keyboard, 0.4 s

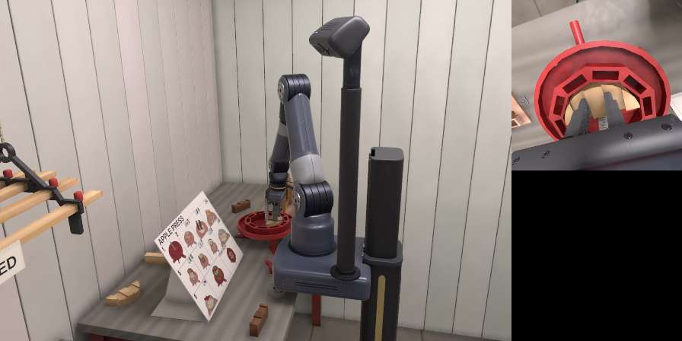R 58 714 1605, -7 100 2, -27 0 -96, 26. Base. Camera 817, -1 31 95, 100 3 0

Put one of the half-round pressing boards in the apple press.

> f7 x12
